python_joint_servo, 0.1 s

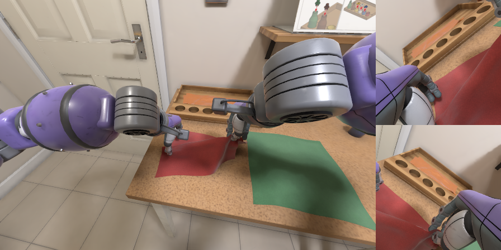R joints 148 41 -101 133 -113 84 -85, 470 -78 100, 0 0 -100, 100 -2 0, 0, tips 16 46 121, 26 55 125, 4 56 124, -12 51 122. L joints 111 47 -76 133 48 -90 74, 483 95 32, 0 0 -100, -99 11 0, 57, tips 15 -11 124, 21 -82 125, 4 -83 125, -13 -83 121. Torso joints 253. Base. Head 8 42. Camera 214 12 361, 74 10 -67, 14 -99 0
right.servo_j([2.590, 0.719, -1.758, 2.325, -1.969, 1.463, -1.475])
right.gripper.move(0.000)
right.move_thumb(0.016, 0.046, 0.121)
right.move_index(0.026, 0.055, 0.125)
right.move_middle(0.004, 0.056, 0.124)
right.move_ring(-0.012, 0.051, 0.122)
left.servo_j([1.941, 0.823, -1.323, 2.321, 0.839, -1.570, 1.299])
left.gripper.move(0.057)
left.move_thumb(0.015, -0.011, 0.124)
left.move_index(0.021, -0.082, 0.125)
left.move_middle(0.004, -0.083, 0.125)
left.move_ring(-0.013, -0.083, 0.121)
torso.move(0.253)
base.move(0.000, 0.000, 0.000)
head.move(0.139, 0.734)

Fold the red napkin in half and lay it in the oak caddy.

right.move_thumb(0.019, 0.068, 0.109)
right.move_index(0.020, 0.038, 0.117)
right.move_middle(0.005, 0.048, 0.121)
left.servo_j([1.925, 0.828, -1.345, 2.319, 0.809, -1.550, 1.306])
left.move_thumb(0.015, -0.010, 0.124)
